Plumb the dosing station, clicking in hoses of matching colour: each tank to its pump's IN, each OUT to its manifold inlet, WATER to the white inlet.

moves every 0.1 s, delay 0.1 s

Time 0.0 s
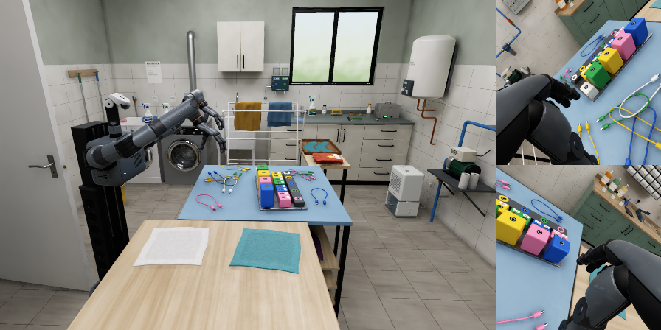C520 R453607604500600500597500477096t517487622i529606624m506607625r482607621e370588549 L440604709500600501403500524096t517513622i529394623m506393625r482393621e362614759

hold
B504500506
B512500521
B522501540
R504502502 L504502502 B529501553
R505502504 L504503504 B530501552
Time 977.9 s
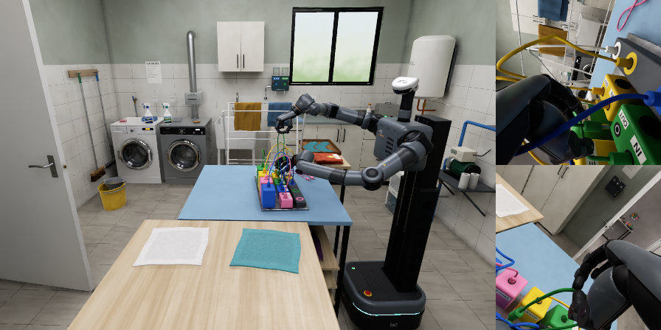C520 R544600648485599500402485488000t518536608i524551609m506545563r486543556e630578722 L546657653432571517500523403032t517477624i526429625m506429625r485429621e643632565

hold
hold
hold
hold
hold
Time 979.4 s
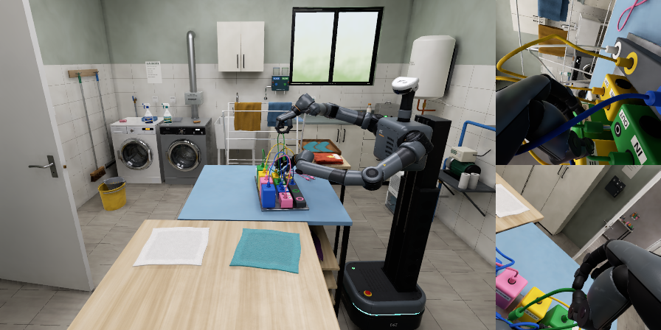C520 R544600648485599500402485488000t518536608i524551609m506545563r486543556e630578722 L546656653432571517500523403032t517478624i526429625m506429625r485429621e643632565

L502497499t500493499i500503500m500501500r500505500
L502496499t500498500i500501500r500501500
Lt500496500i500505500m500505500r500505500
Lt500497500i500505500m500505500r500505500
Lm500505500
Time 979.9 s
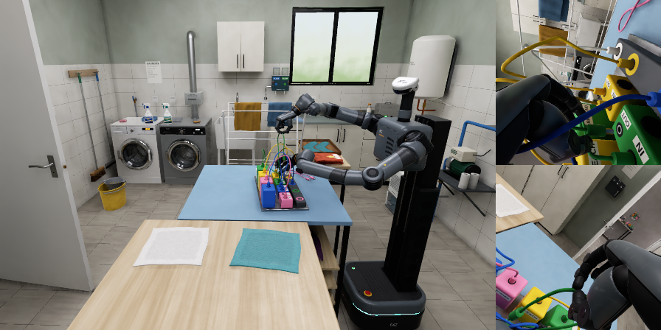C520 R544600648485599500402485488000t518536608i524551609m506545563r486543556e630578722 L546655652432571517500523403024t517473623i525432625m506432625r486434621e643632565

Lt500497500i500505500m500505500r500505500
Lt500497500i500505500m500505500r500505500
Lt500497500i500505500m500505500r500505500
Lt500496500i500505500m500505500r500505500
Lt500496500i500505500m500505500r500505500
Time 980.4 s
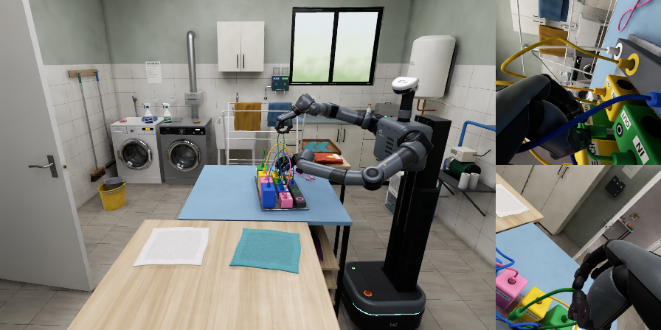C520 R544600648485599500402485488000t518536608i524551609m506545563r486543556e630578722 L546655652432571517500523403012t517468623i525440625m506440625r486442621e643632565

Lt500496500i500505500m500505500r500505500
Lt500496500i499505500m500505500r500506500
Lt500496500i499506500m500505500r501506500
Lt500496500i499506500m500505500
Lt500494500i500501500m500506500
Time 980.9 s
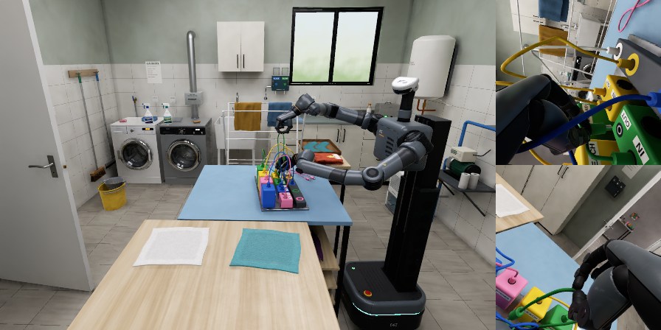C520 R544600648485599500402485488000t518536608i524551609m506545563r486543556e630578722 L546655652432571517500523403001t517464624i524447626m506446625r487450621e643632565

Lt500493499i500500499m500506499
Li500504498m500503498r500501500
Lt501485495i499508497m500506497
Lt502481493i499509496m500507496
Lt503481493m500507497
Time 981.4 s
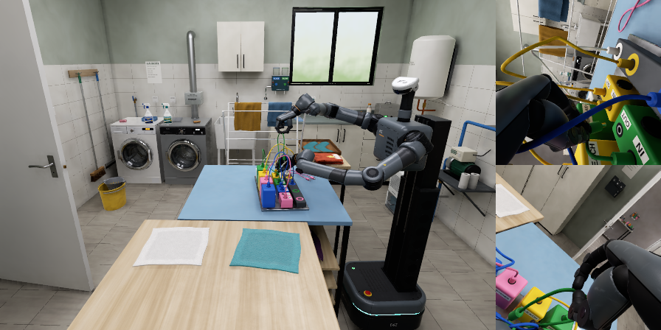C520 R544600648485599500402485488000t518536608i524551609m506545563r486543556e630578722 L546655652432571517500523403000t515463624i523455623m506449625r487452621e643632565

hold
Li500505498
Lt504481493
Lt504480493i500506497
hold
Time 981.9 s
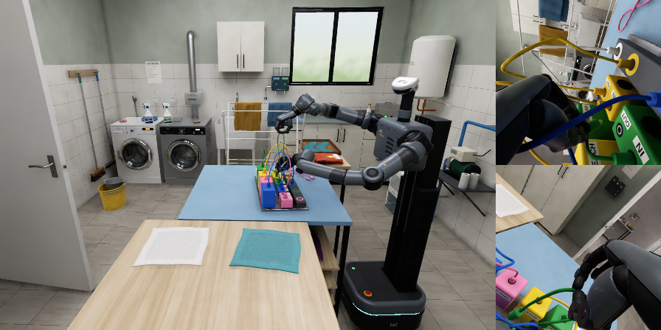C520 R544600648485599500402485488000t518536608i524551609m506545563r486543556e630578722 L546655652432571517500523403000t515462624i523455623m506450625r487453621e643632565

Lt504480493
Lm500507497
Lt504480493
Li499508497
hold
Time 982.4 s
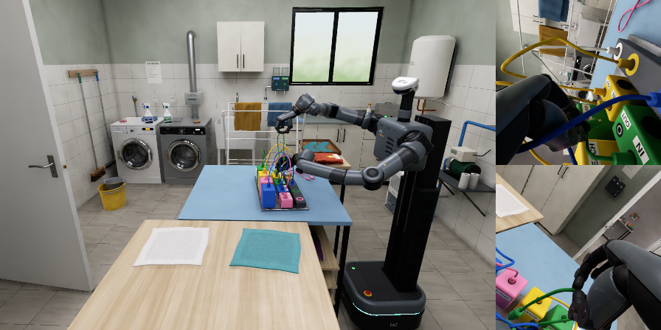C520 R544600648485599500402485488000t518536608i524551609m506545563r486543556e630578722 L546655652432571517500523403000t515461624i523454623m506450625r487453621e643632565

Lt503488495i500501499m500501498r499494500
Lt502504498i501486502m500489499r499484501
Lt502514500i502482501m500484500r498481501
Lt502517501i502479502m500482500r499488500
Lt501513501i502480500m500487499r499491499
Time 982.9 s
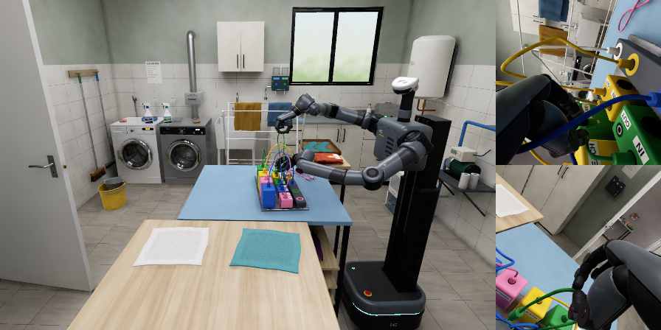C520 R544600648485599500402485488000t518536608i524551609m506545563r486543556e630578722 L546655652432571517500523403006t516464623i524445624m506439625r486439622e643632565

Lt500505500i502484499m500492498
Li501489499m500496499
Li500498500m500501500r500498500
L498499500i500505501m500503501
L496499499i499507501m500504501
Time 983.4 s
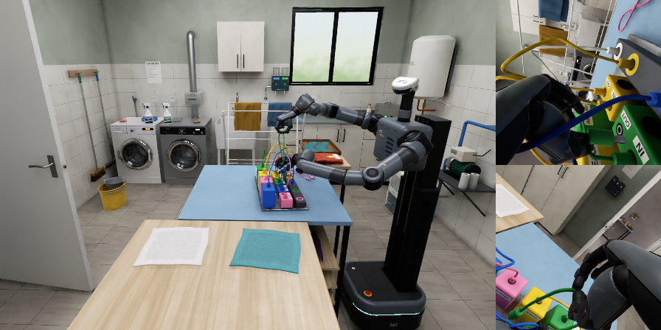C520 R544600648485599500402485488000t518536608i524551609m506545563r486543556e630578722 L546655652432571517500523403035t517476624i526424624m506426624r485430621e643632565

hold
L499500500
hold
hold
hold
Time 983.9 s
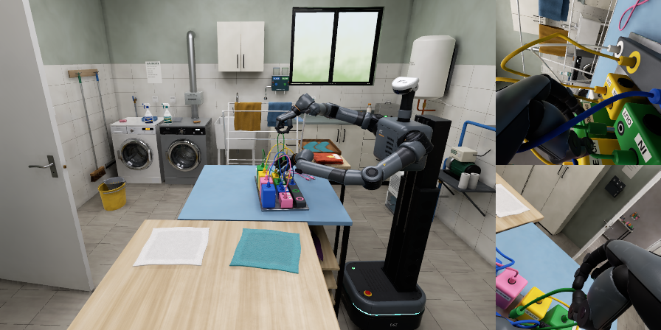C520 R544600648485599500402485488000t518536608i524551609m506545563r486543556e630578722 L545655652432571517500523403030t517477624i526430625m506430625r485430621e642631565

hold
hold
hold
hold
hold
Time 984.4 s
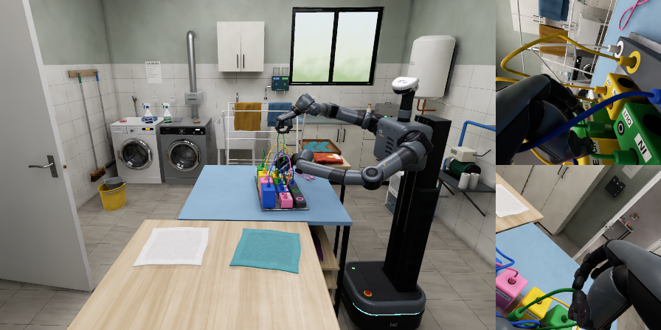C520 R544600648485599500402485488000t518536608i524551609m506545563r486543556e630578722 L545655652432571517500523403030t517477624i526430625m506430625r485430621e642631565

hold
hold
hold
hold
hold
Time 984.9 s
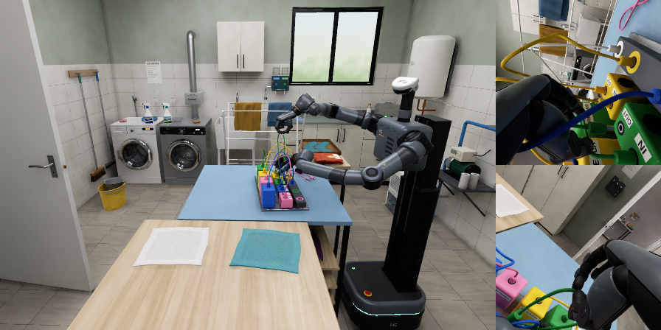C520 R544600648485599500402485488000t518536608i524551609m506545563r486543556e630578722 L545655652432571517500523403030t517477624i526430625m506430625r485430621e642631565

hold
hold
hold
hold
hold
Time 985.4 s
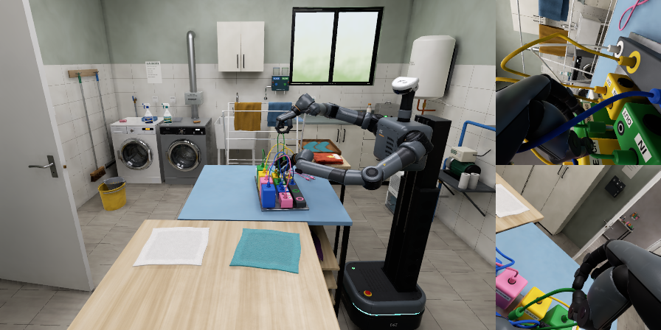C520 R544600648485599500402485488000t518536608i524551609m506545563r486543556e630578722 L545655652432571517500523403030t517477624i526430625m506430625r485430621e642631565

hold
hold
hold
hold
hold
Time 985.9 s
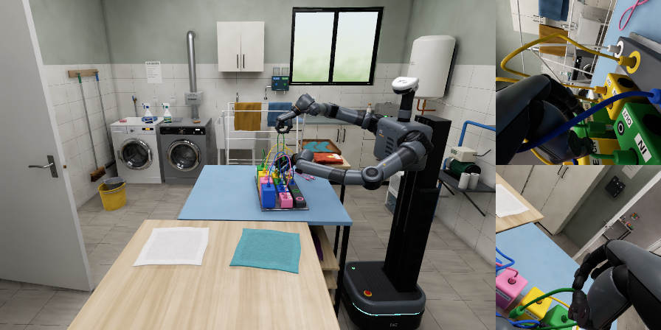C520 R544600648485599500402485488000t518536608i524551609m506545563r486543556e630578722 L545655652432571517500523403030t517476624i526430625m506430625r485430621e642631565

hold
hold
L499499499i500502500m500502500r500501500
L498499498t500498500m500501500r500505500
Lt500492499i500505499m500503499r501507500
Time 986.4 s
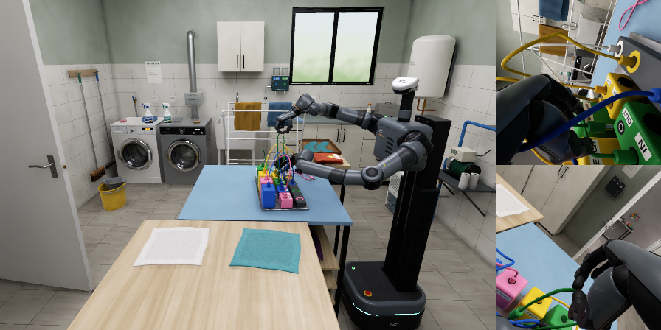C520 R544600648485599500402485488000t518536608i524551609m506545563r486543556e630578722 L545655652432571517500523403029t517476624i526431625m506431625r485430621e642631565

L500500500t500496500i500505500m500505500r500504500
Lt500496500i500505500m500505500r500505500
Lt500498500i500504500m500505500r500505500
Lt500497500i499505500m500505500r500505500
Lt500497500i500505500m500505500r501506500
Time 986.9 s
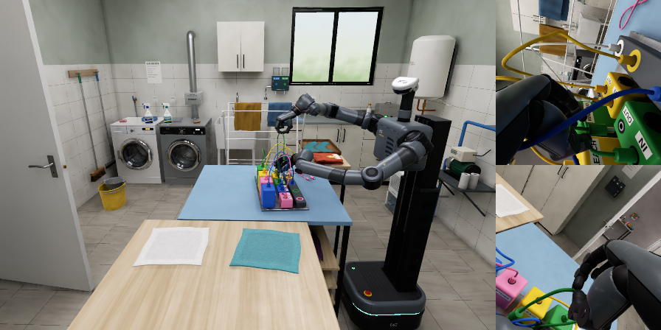C520 R544600648485599500402485488000t518536608i524551609m506545563r486543556e630578722 L545655652432571517500523403018t517471623i525437625m506436625r486438621e642631566

Lt500497500i500505500m500505500r500506500
Lt500496500i499506500m500505500r501506500
Lt500496500i499505500m500505500r501506500
Lt500496500i499506500m500505500r501506500
Lt500496500i499506499m500505500r501506499
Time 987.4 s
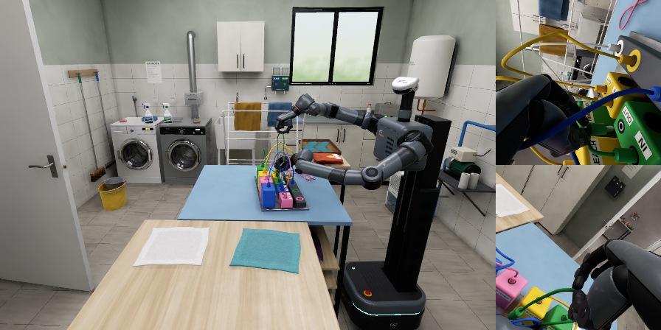C520 R544600648485599500402485488000t518536608i524551609m506545563r486543556e630578722 L545655652432571517500523403004t517465623i524446625m506445625r487448621e642631566

Lt499495500i499506499m500505500
Lt500494500m500506500
Lt500493500
Lt501489497i499506498m500504498
Lt501486495i499508497m500505497
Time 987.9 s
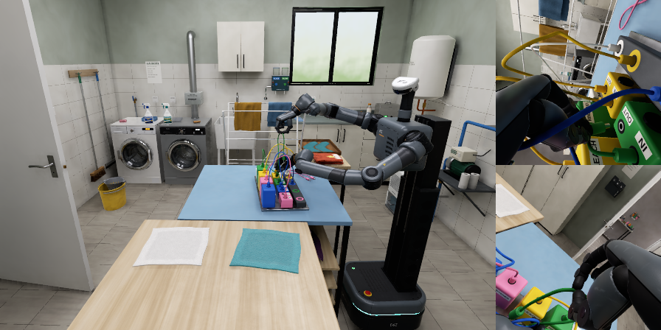C520 R544600648485599500402485488000t518536608i524551609m506545563r486543556e630578722 L545655652432571517500523403000t516465625i524450625m506449626r487453621e642631566

Lt501485495m500506497
Lt502484495i499507497
Lt502483495i499507497m500506498
Lt503482494
Lt503482494i499507497m500506497
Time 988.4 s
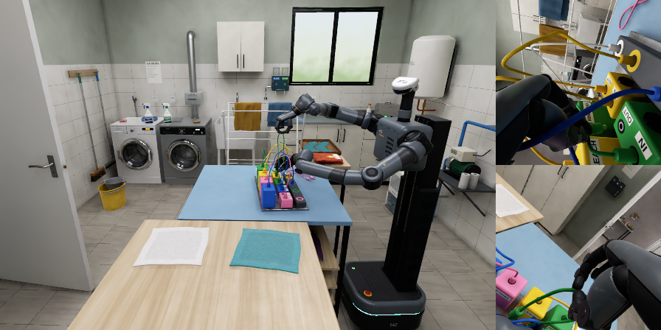C520 R544600648485599500402485488000t518536608i524551609m506545563r486543556e630578722 L545655652432571517500523403000t516463625i523453624m506450626r487453621e642631566

L500500500499500500500t503482494
L501500502495500497500t502487496i500505498m500505498
L501500504492500493500
L501501504490500492500
L502502504490501492500
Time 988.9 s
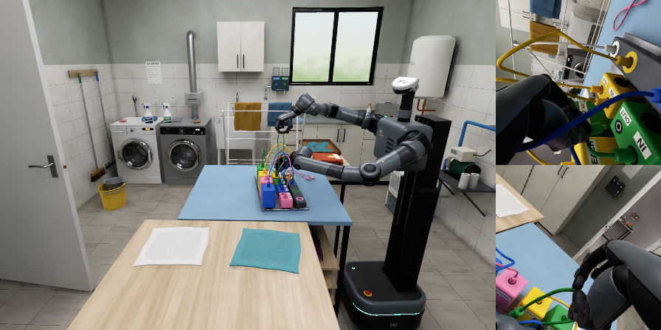C520 R544600648485599500402485488000t518536608i524551609m506545563r486543556e630578722 L545656652437577511502515401000t516463625i523453624m506451626r487453621e640627567

L502501504490501492500
L501501504490500492500
L501500502494500495500
L501500501498500498500
hold
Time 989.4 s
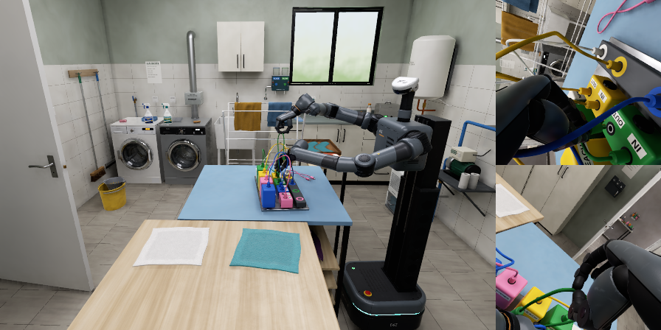C520 R544600648485599500402485488000t518536608i524551609m506545563r486543556e630578722 L546657653446584499502500400000t516463625i523453624m506451626r487453621e634618573

hold
hold
hold
L500501499
L501502497
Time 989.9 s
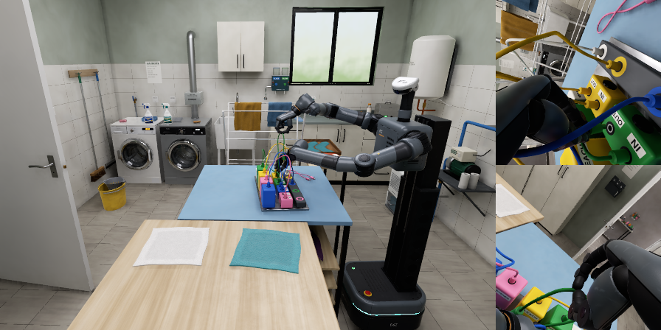C520 R544600648485599500402485488000t518536608i524551609m506545563r486543556e630578722 L546657653446584498502500400000t516463625i523453624m506451626r487453621e634618573

L501502496
L500501497
L500502498
L500503500
L500504501
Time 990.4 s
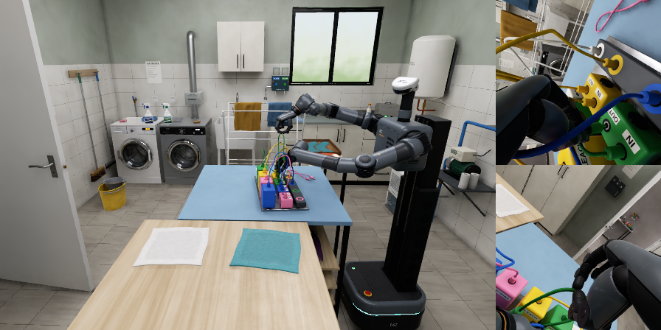C520 R544600648485599500402485488000t518536608i524551609m506545563r486543556e630578722 L546658652446584499502500400000t516463625i523453624m506451626r487453621e635619572

L500505501
L499505503
L497505505
L497504504t503486495m500505497
Lt503483495i500506498
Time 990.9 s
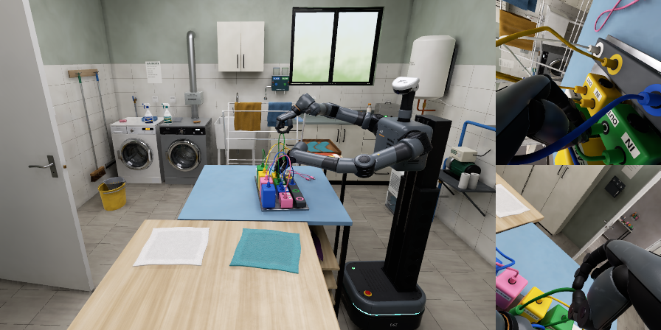C520 R545599648485599500402485488000t518536608i524551610m506545563r486543556e630578722 L545660653446584499502500400000t515463625i523453624m506451626r487453621e634619574

Lt503481494i499507497m500506497
Lt503479493i499508497
Lt504478492i499509496m500507496
Lt504476491i499508496m500508496
hold
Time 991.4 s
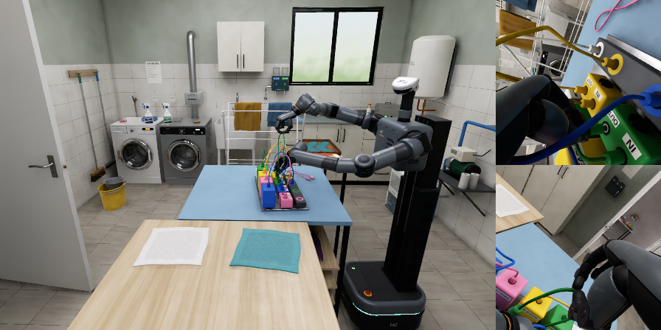C520 R544599648485599500402485488000t518536608i524551610m506545563r486543556e630578722 L545660653446584499502500400000t515462624i523455623m506451626r487453621e634619574

R499502500 L499503500501500501500
R500504499 L499503499504500502500
R500508497 L500503498507500503500t505477491
R500511496 L500503498510500504500
R501513496 L499502498510500504500
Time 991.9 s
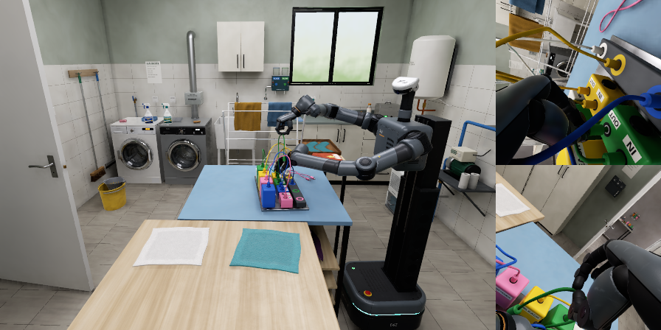C520 R545602647485599500402485488000t518536608i524551610m506545563r486543556e630579723 L545660654443582505502507400000t514462624i523455623m506450626r487453621e636622572

R501513496 L499502498507499503500
R501511497 L499502500504500502500
R501508498
hold
hold
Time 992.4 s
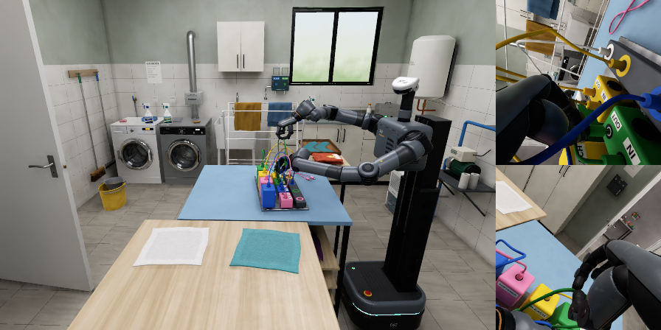C520 R545607646485599500402485488000t518536608i524551610m506545563r486543556e630582723 L545660654441579513501517401000t514462624i523455623m506450626r487453621e639628570

hold
hold
hold
hold
hold
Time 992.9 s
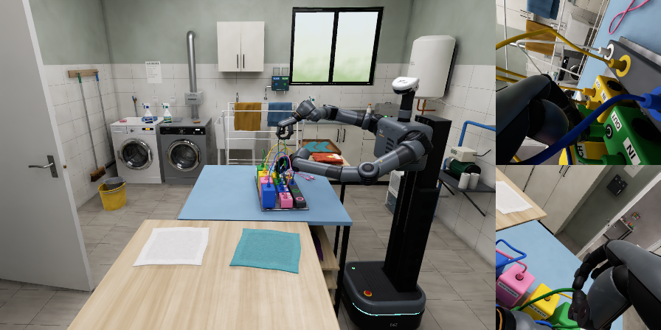C520 R545607646485599500402485488000t518536608i524551610m506545563r486543556e630582723 L545660654441579513501517401000t514462624i523455623m506450626r487453621e639628570

hold
hold
L499507499t505474489i499510495m500509495
L500512498499500499500t506471488i499511495m500510495
L500516497t506471487
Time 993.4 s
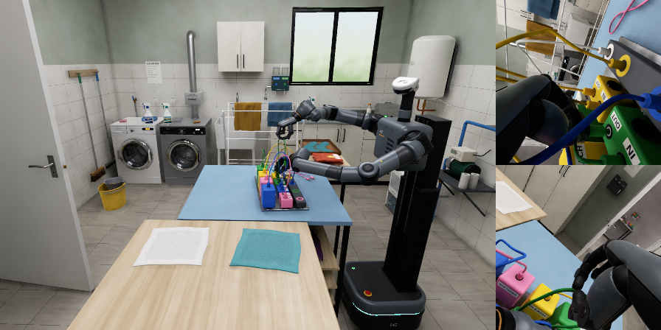C520 R546607646485599500402485488000t518536608i524551610m506545563r486543556e630582723 L545660654440579513501517401000t514462624i523456623m506451625r487453621e639628570

L498517497i499511494
L497520498499500499500
L497523498498500498500
L496525497i499510495
L495523497498500498500
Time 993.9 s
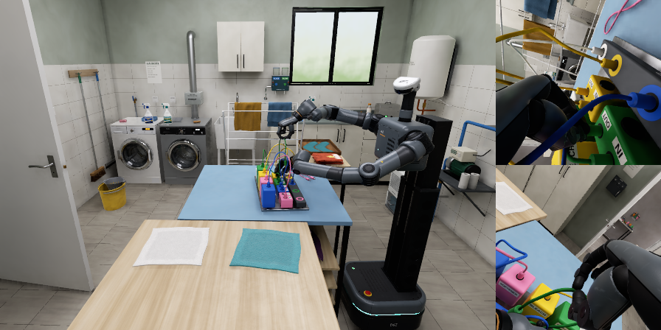C520 R546607646484599500402484488000t518536608i524551610m506545563r486543556e630582723 L546663653441580513501516401000t513461624i523458621m506450626r487452621e639629571

hold
hold
hold
L496516498499500499500t507476489i500505497m500508495r500498501
L498510498t505490496i501492502m500498498r499491501
L499503499500500499500t504508499i502479503m500486499r498482501
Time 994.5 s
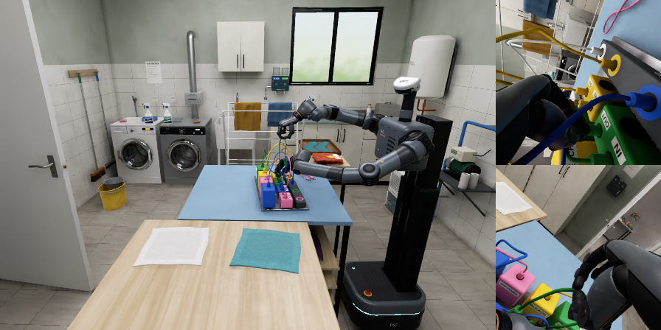C520 R547607646484599500402484488000t518536608i524551610m506545563r486543556e630582723 L546663653440579512501516401000t513460624i523458622m506450626r487452621e639629570

L500497500t504514501i502476503m500484500r499486500
L500496502t504515501i502475503m500484500r499488499
R501499501500499500500 L501496504t501509501i502476503m500489499r499491499
R502500502 L503497503i501492500m500495499r500495499
R503501499500498500500 L505497501i500501500m500501500r500499500
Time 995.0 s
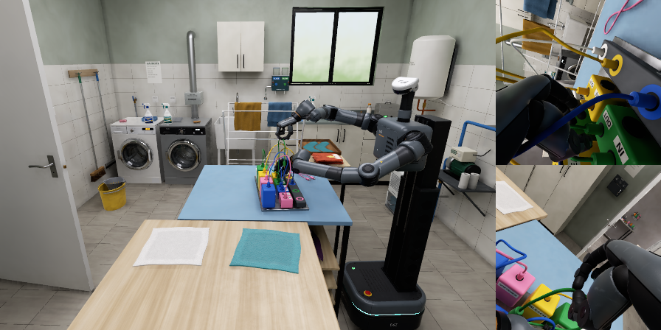C520 R545607645485599500402485487000t518536608i524551610m506545563r486543556e630582723 L546662653441580512501516401027t517474624i526431625m506431625r486432621e639628569

R504502494500495499500e501496501 L510498498
R507503491500492499500e501497502 L517498498
R510503490501489499500 L523496499
R512505490501486498500 L527496501
R514506489501483498500 L524498501
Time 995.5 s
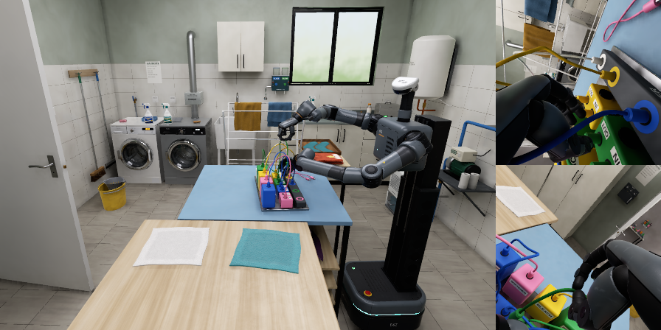C520 R548609643486599499404487476000t518536608i524551610m506545563r486543556e630582724 L553661653441580512501516401027t517475624i525431625m506431625r485431621e641628563

R515507487502481498500 L520498500
R516508486502479498500 L527499500e510503484
R517508485501477497500 L538499499
R517508487501477497500 L546497498
R517509490502477497500 L548495497500501500500t501502499i500498500m500498500r500498500
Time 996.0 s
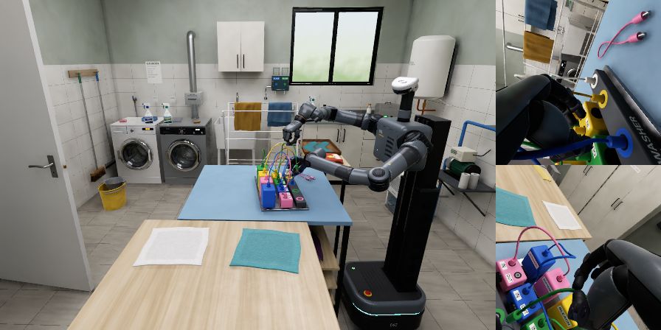C520 R556613636491600498419492442000t518536608i524551610m506545563r486543556e631584726 L568660653441580512501516401026t516474624i525432625m506431625r485431621e647629554

R516510492502477498500 L544493493t501503499
R514512493502479498500 L538489488501501500500t500503500m500498500r500498500
R512515494501481497500 L532484482502501500500t500504500i500497500m500497500r500497500
R511516495501483497500 L526479476502501500500i500497500m500497500r500497500
R509515496501486498500 L520474470502501501500t500505500i500495500m500495500r500495500e523481471
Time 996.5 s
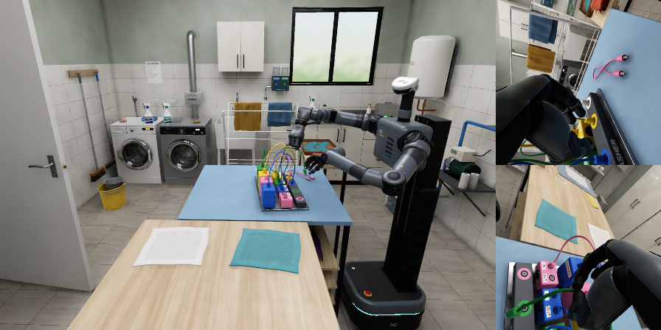C520 R565619631497600498449497414000t518536608i524551610m506545563r486543556e630588725 L591654648440579514500518402032t517478623i526429625m506429625r485429621e657627540

R508514497501488499500e499503498 L517470466503502501500t500502500i500498500m500498500r500497500
R507513498501491499500e499502498 L514469465503502501500t500504500i500496500m500496500r500496500
R505512499501494499500e500505500 L512471467502501501500
R503510500500496499500 L508477474502501501500
R502507500500498500500 L504484483
